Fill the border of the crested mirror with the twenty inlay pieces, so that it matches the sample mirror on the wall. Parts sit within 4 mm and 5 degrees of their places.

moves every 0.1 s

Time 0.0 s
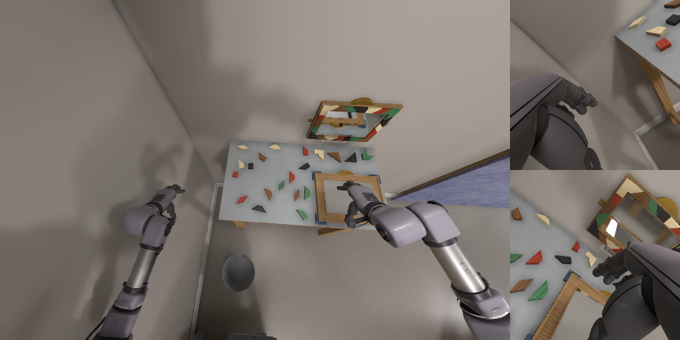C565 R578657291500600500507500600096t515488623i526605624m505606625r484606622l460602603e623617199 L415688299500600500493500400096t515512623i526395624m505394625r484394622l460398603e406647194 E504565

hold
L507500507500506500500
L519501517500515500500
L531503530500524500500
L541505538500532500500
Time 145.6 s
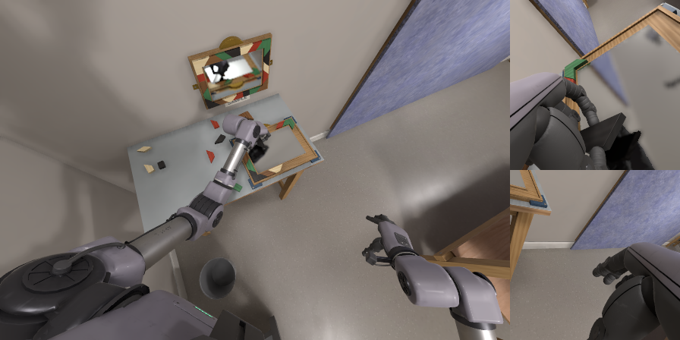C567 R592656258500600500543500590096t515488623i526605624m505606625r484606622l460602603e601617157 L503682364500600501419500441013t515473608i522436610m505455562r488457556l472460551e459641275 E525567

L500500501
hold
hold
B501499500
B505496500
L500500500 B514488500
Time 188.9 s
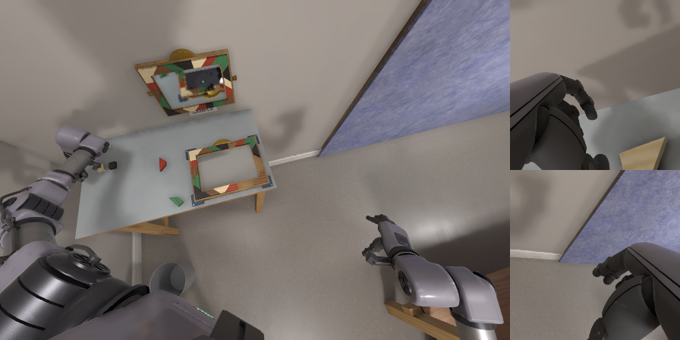C567 R592656258500600500543500590096t515488623i526605624m505606625r484606622l460602603e602617160 L316682325500600500578500562026t516482608i523425610m505457574r489460566l473462559e366608269 E525567

B465502500
B481501500
hold
hold
hold
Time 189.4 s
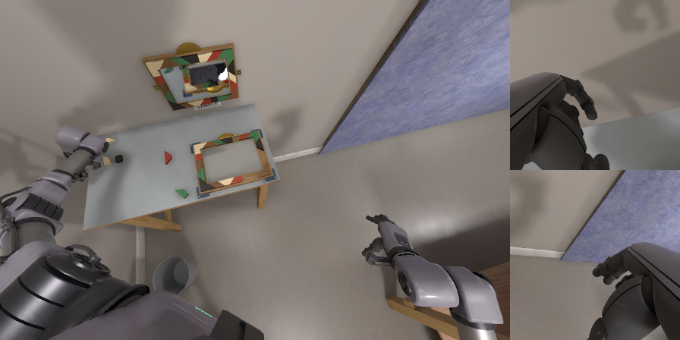C567 R592656259500600500543500590096t515488623i526605624m505606625r484606622l460602603e600617157 L316682326500600500578500562026t516482608i523425610m505457574r489460566l473462559e364608267 E525567

hold
hold
hold
L513488508500506500500
L528478515500513500500
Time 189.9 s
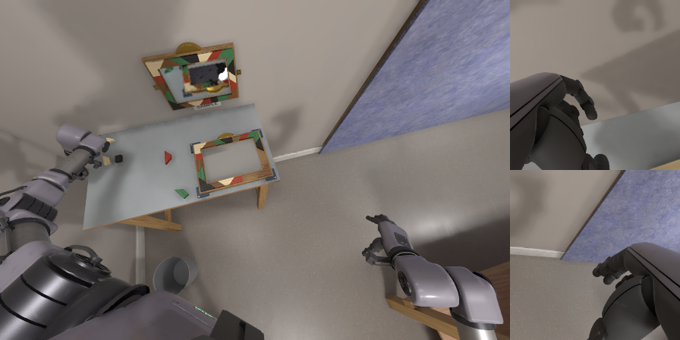C567 R592656258500600500543500590096t515488623i526605624m505606625r484606622l460602603e601617157 L320678328500600500582500558026t516482608i523425610m505457574r489460566l473462559e363605267 E525567

L544481522500520500500
L552492525499523499500
L549501523499521499500
L538505518500517499500
L521504511501510500500
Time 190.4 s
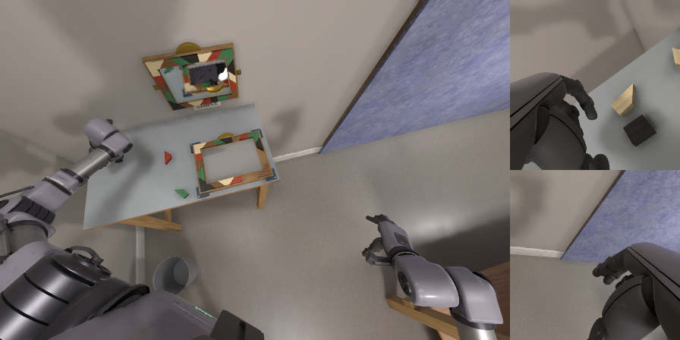C567 R592656258500600500543500590096t515488623i526605624m505606625r484606622l460602603e600617157 L341676338500600500596500528026t516482608i523425610m505457574r489460566l473462559e362605265 E525567

L506501504
hold
L500500501
hold
hold
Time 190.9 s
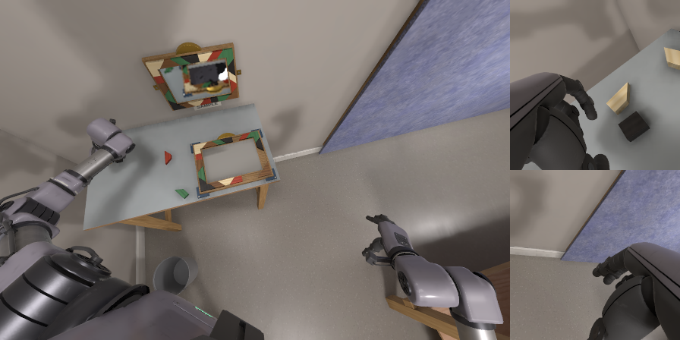C567 R592656258500600500543500590096t515488623i526605624m505606625r484606622l460602603e601617157 L343676339500600500597500525026t516482608i523425610m505457574r489460566l473462559e363607265 E525567

hold
Lt513492503i501493502m500500506r500500501
Lt537473501i503468506m500489531r500501515l500501506
Lt549451489i505449500m500447551r499474547l499491530
Lt536437473i506445487m500403529r494423547l491454544
Lt508440465i504466484m500403495r492402518l485424525
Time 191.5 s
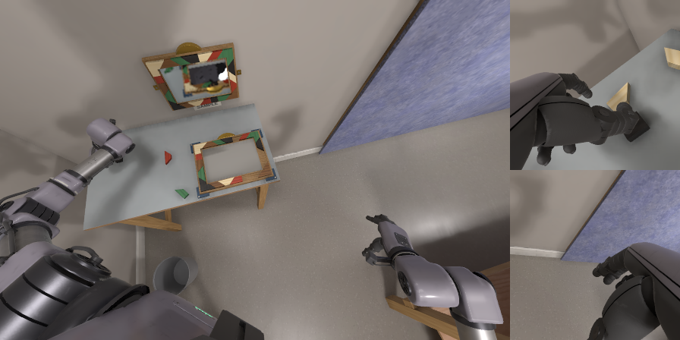C567 R592656258500600500543500590096t515488623i526605624m505606625r484606622l460602603e601617157 L343676339500600500597500525027t562448606i527384615m505429621r489452601l473461579e363607265 E525567

Lt490461475i502485489r493424488l485430499
Lt488483489i501495495m500488491
Lt491496500i500501502m500508506r499490491
Lt494506509i499511510m500551521r502522513l501502502
Lt489513514i497523518m500594497r507577512l509541514
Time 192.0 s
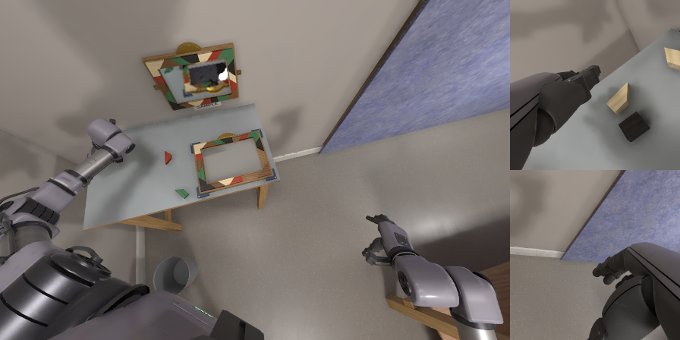C567 R592656258500600500543500590096t515488623i526605624m505606625r484606622l460602603e601617157 L343676339500600500597500525021t557401579i530363604m505367618r481364606l457384591e363607265 E525567

Lt481519515i497526517m500593456r509600474l516576493
Lt481516510m500556442r505573441l514571460
Lt485511505m500515461
Lt493505502i500504502m500501488
Lm500500494r500499494
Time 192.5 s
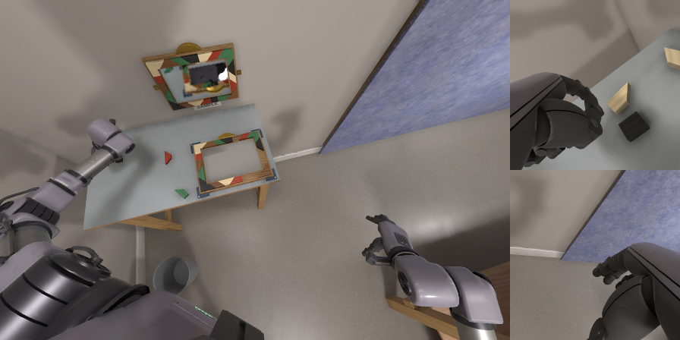C567 R592656258500600500543500590096t515488623i526605624m505606625r484606622l460602603e601617157 L343676339500600500597500525000t535420594i527388620m505461569r489463562l474465561e363607265 E525567

L500501500t499501500m500499495l500499495
L499507500r500500499
L499515499
L501519499
L501519500
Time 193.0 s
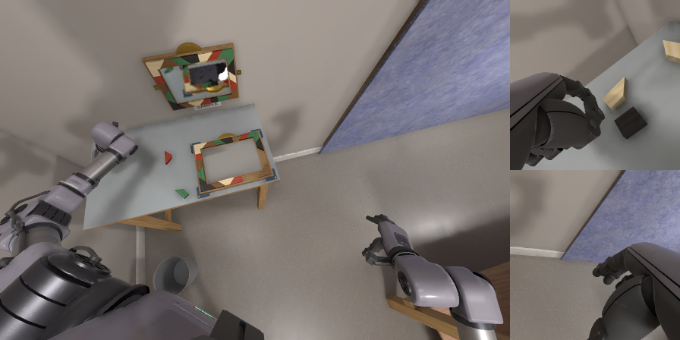C567 R592656258500600500543500590096t515488623i526605624m505606625r484606622l460602603e601617157 L343681339500600500597500525000t533422594i526390621m505460564r489462559l473464555e367614264 E525567

L501518500500500500500
L500517500
L497511504
L495504509
L494500511
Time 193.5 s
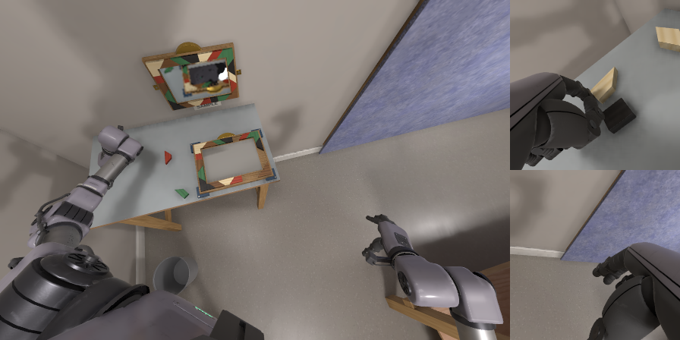C567 R592656258500600500543500590096t515488623i526605624m505606625r484606622l460602603e601617157 L342688341500600500597500525000t533422594i526390621m505460564r489462559l473464555e374621266 E525567

L495499509
L497496504
L499492501
L500488500
L501486499
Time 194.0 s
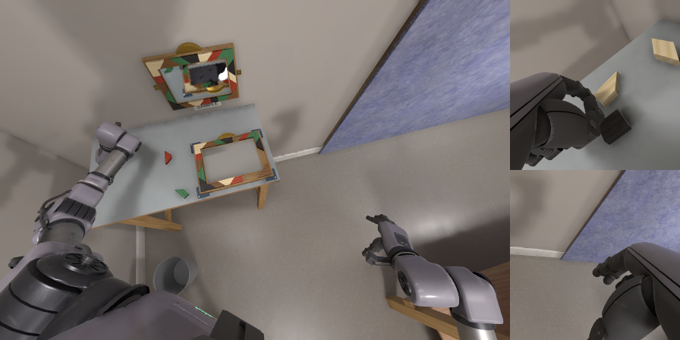C567 R592657258500600500543500590096t515488623i526605624m505606625r484606622l460602603e601617157 L340685343500600500597500525000t533422594i526390621m505460564r489462559l473464555e374620268 E525567

L500485499
L500485500
L500485500
L500486500
L500491500
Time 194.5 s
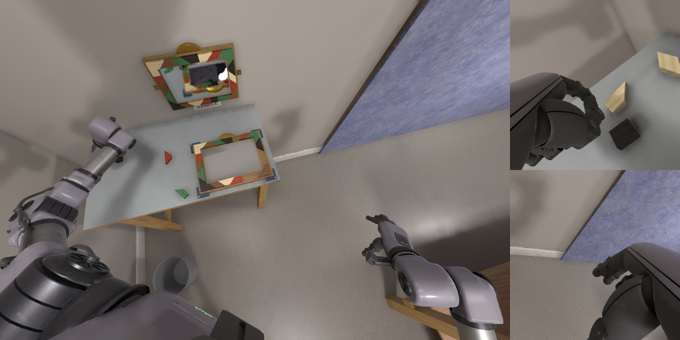C567 R592656258500600500543500590096t515488623i526605624m505606625r484606622l460602603e601617157 L341677343500600500597500525000t533422594i526390621m505460564r489462559l473464555e368613267 E525567

hold
hold
hold
hold
Lt500507508m500500501
Lt497528525i500502502m500499503r500500501
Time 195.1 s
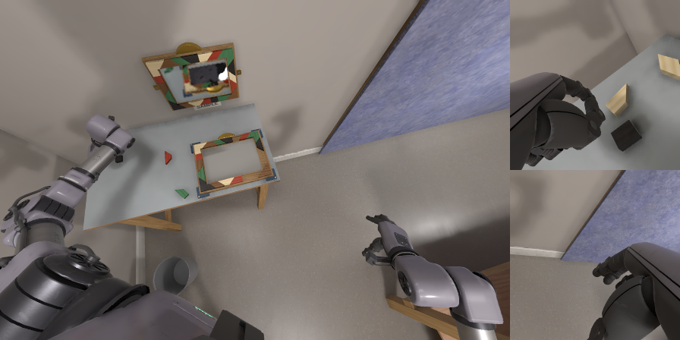C567 R592656258500600500543500590096t515488623i526605624m505606625r484606622l460602603e601617157 L341676343500600500597500525000t533425599i526390622m505460564r489462559l473464555e367612267 E525567

Lt491556531i499504503m500499505r500499504l500499502
Lt484577521i499505503m500497508r500498506l500499503
Lt485562506m500498507r500498506l500499504
Lt490539497m500498505l500499503
Lt496516496l500499502
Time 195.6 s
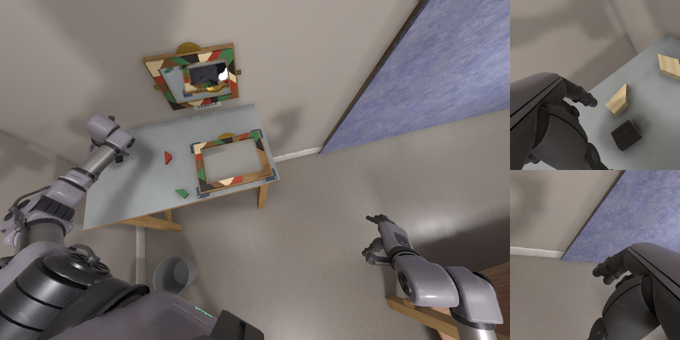C567 R592656258500600500543500590096t515488623i526605624m505606625r484606622l460602603e601617157 L341676343500600500597500525067t516508624i526395625m505457574r489460566l473463559e367612267 E525567

hold
hold
B501505500
B503518500
B504533500
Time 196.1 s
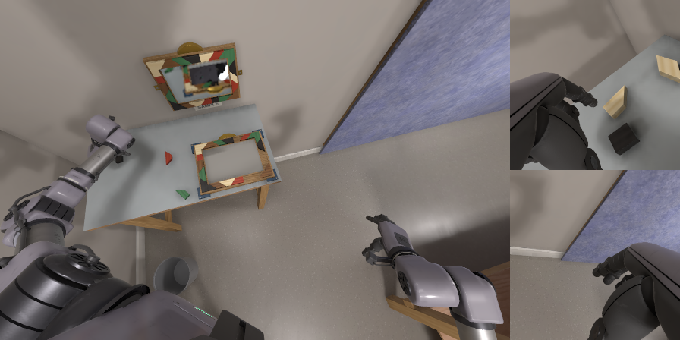C567 R592656258500600500543500590096t515488623i526605624m505606625r484606622l460602603e602617157 L341677342500600500597500525072t515512623i526395625m505457574r489460566l473462559e369612266 E525567

B505542500
B505539500
B504528500
L503502499
hold
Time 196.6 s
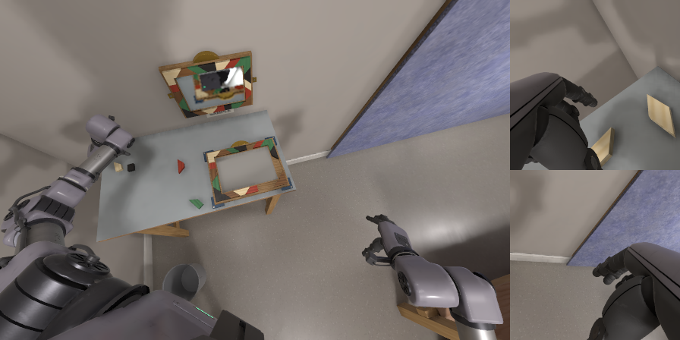C567 R592657259500600500543500590096t515488623i526605624m505606625r484606622l460602603e601617157 L340676343500600500597500525072t515512623i526395625m505456574r489460566l473462559e368612267 E525567

hold
hold
hold
hold
hold
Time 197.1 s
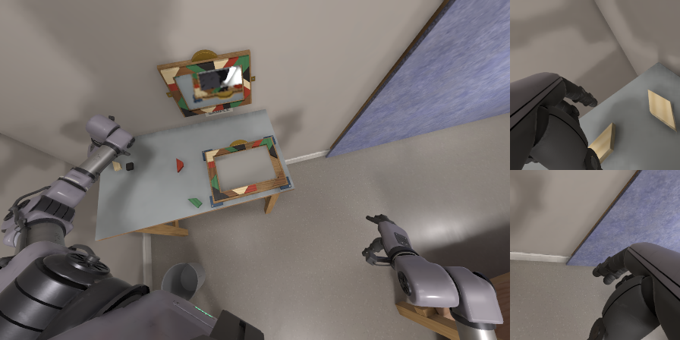C567 R592656258500600500543500590096t515488623i526605624m505606625r484606622l460602603e601617157 L340676343500600500597500525072t515512623i526395625m505456574r489460566l473462559e368612267 E525567

L500502496500493500500t500498501i500505501
L498504491500486500500t500495501i499509501
L498508487500480500500t500491502i499511501
L498509485500477500500t500489501i499510500
L498510486500478500500t500489500i499510495
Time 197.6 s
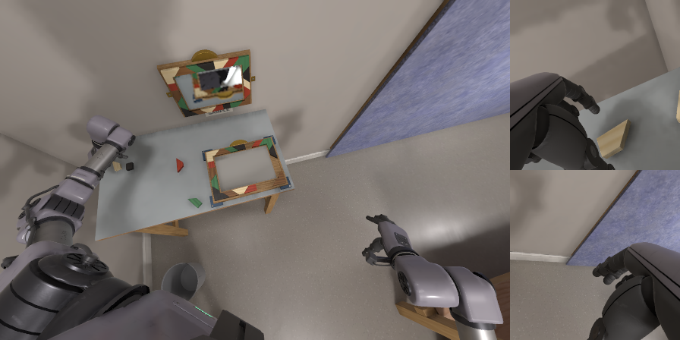C567 R592656258500600500543500590096t515488623i526605624m505606625r484606622l460602603e601617157 L340680337500600500584500554055t515503625i525409626m505456574r489460566l473462559e371616269 E525567

L498509488499482500500t500492500i499511491
L499505493499490500500i500510487
Lt500498496i500509488
L500500499500499500500t500495492i500503493
Lt500492488i500504497
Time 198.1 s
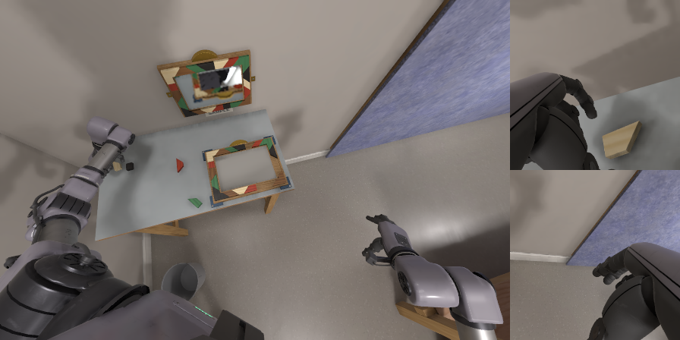C567 R592656258500600500543500590096t515488623i526605624m505606625r484606622l460602603e601617157 L339681334500600500577500564037t516492620i524423610m505456574r489460566l473462559e373618271 E525567

L500500500t500491486
Lt500492493i500501500
Lt500497501i500504499m500500499r500500499l500500499
Lt500500498i500501500m500500501r500499500l500500501
Lt500498497l500500501
Lt500497498i500503499m500500499r500499500l500500499
Lt500500499i500499500m500500499r500500501l500500499
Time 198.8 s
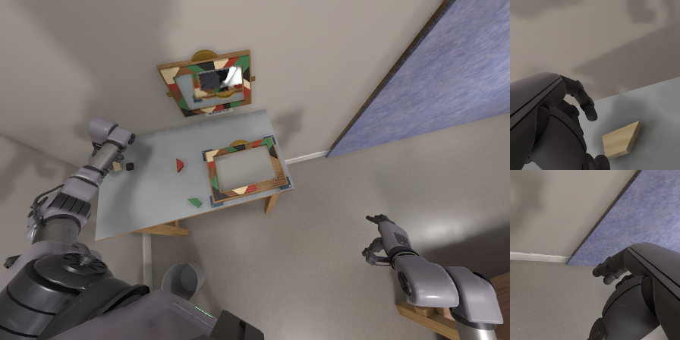C567 R592656258500600500543500590096t515488623i526605624m505606625r484606622l460602603e601617157 L339681335500600500577500564026t516482609i523427609m505456574r489459566l473462560e373618271 E525567

Lt500498499i500499500r500501500
Lt500499499i500499501m500500501l500500501
L497505502t500495500i500504501
L493513506t500494500
L494517506500501500500i500505500
L498517504i500505500
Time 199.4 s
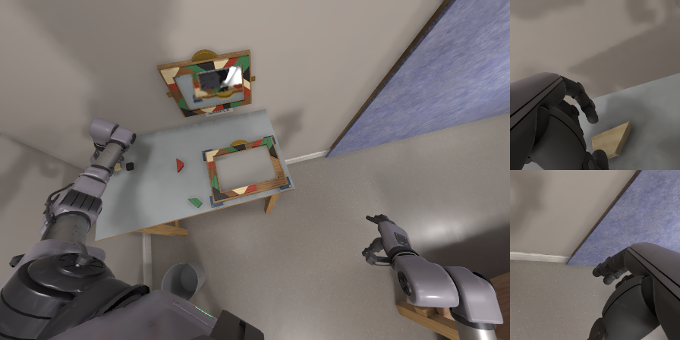C567 R592656258500600500543500590096t515488623i526605624m505606625r484606622l460602603e601617157 L337686336501600500577500564018t516476608i523431610m505456574r489460566l473462560e378621274 E525567

L499515501i500505500
L499511500t500499500i500505500
L500507501t500498500i500505500
L500503501t500501500i500501499
L500502500t500496498i499505497m500500498r500499499l500500499
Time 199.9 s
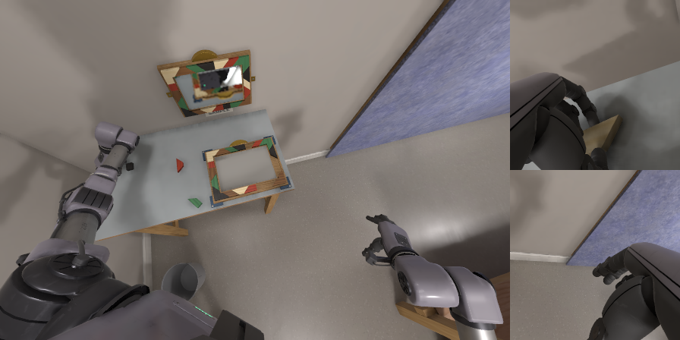C567 R592657258500600500543500590096t515488623i526605624m505606625r484606622l460602603e601617157 L337691337500600500577500564014t516475609i522436610m505456574r489460566l473462560e383624277 E525567

Lt501491497i500508495m500500497r500500497l500500497
Lt501489496i499510495m500500497
Lm500500497r500500497
Lt501489497i499512495m500500497r500500497l500500498
Lm500500497l500500498
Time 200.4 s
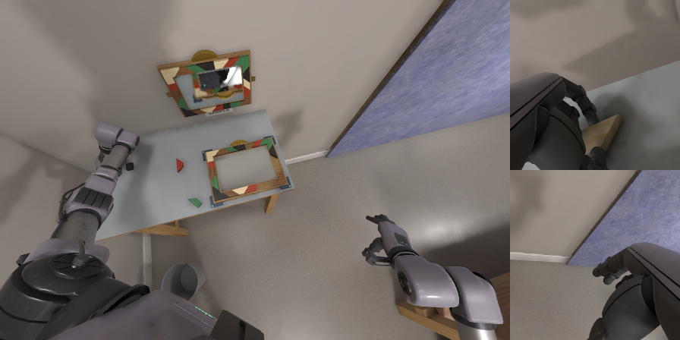C567 R592657258500600500543500590096t515488623i526605624m505606625r484606622l460602603e601617157 L337691337500600500577500564012t515474608i522437609m505456570r489460562l473462557e383624276 E525567

Lm500500497r500500497l500500498
L501501499t502489496m500500497l500500498
Lm500500497r500499497l500499498
hold
Lm500500497r500499498l500499498
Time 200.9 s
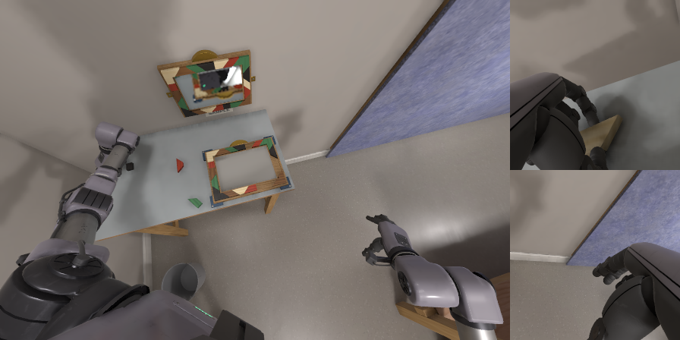C567 R592657258500600500543500590096t515488623i526605624m505606625r484606622l460602603e601617157 L337691337500600500577500563012t515474608i522437610m505456565r488459558l473462553e383624276 E525567

hold
L500500500
L500494500m500499499r500499499l500499499
L503486500500501500500
L512478502500505500500
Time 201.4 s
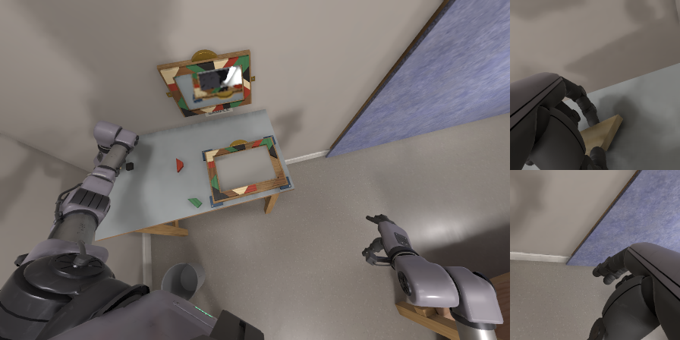C567 R592656258500600500543500590096t515488623i526605624m505606625r484606622l460602603e601617157 L338688337500600500578500563013t515474608i522437610m505456563r488458556l472460551e380623275 E525567

L527475505500511500500
L546478508500519500500
L561484510500525499500
L567490511499527499500
L568493512499527499500
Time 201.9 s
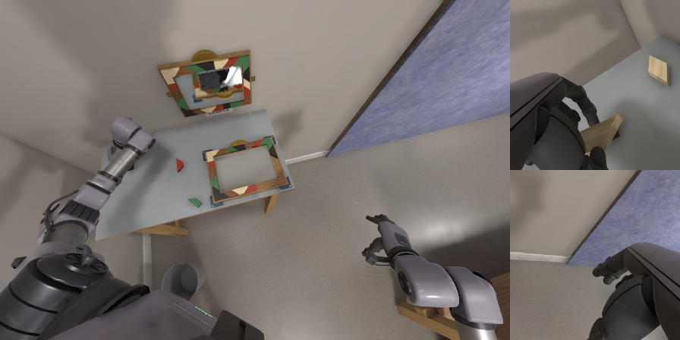C567 R592657258500600500543500590096t515488623i526605624m505606625r484606622l460602603e601617157 L362678341499600500595501532013t515474608i522437610m505455563r488458556l472460551e377625267 E525567

L568495513500527499500
L568496514500528500500
L569498513500528500500
L569500513500528500500
L567502513500527500500
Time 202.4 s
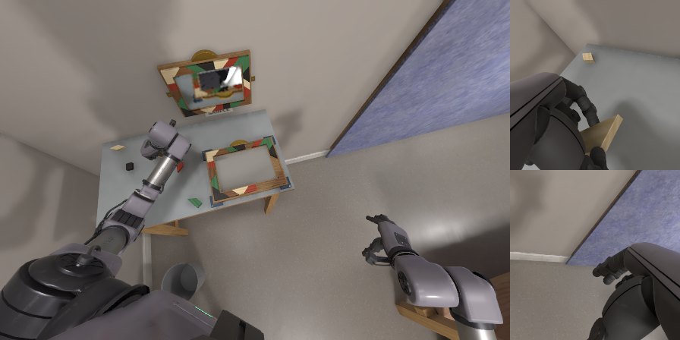C567 R592656258500600500543500590096t515488623i526605624m505606625r484606622l460602603e600617157 L394676346500600500599500488013t515474608i522437610m505455563r488458556l472460551e401643264 E525567

L568503513500527500500
L569505513501528499500
L567506512501528499500
L568508512500528500500
L565508512500526500500
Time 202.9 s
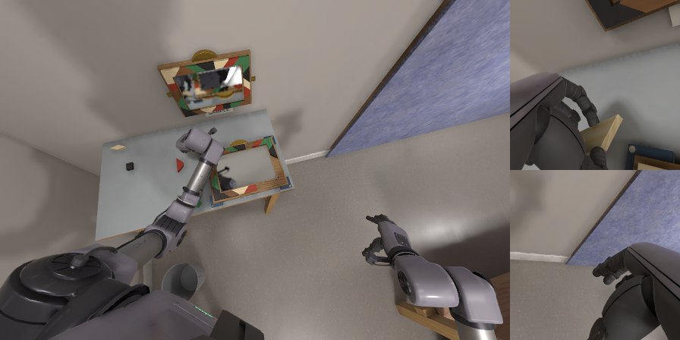C567 R592657258500600500543500590096t515488623i526605624m505606625r484606622l460602603e601617157 L433679353499600499578500437013t515474608i522437610m505455563r488458556l472460551e432651261 E525567

L555507511501522499500
L542506508501517499500
L522503504501509499500
L508501501
L500501500500501500500
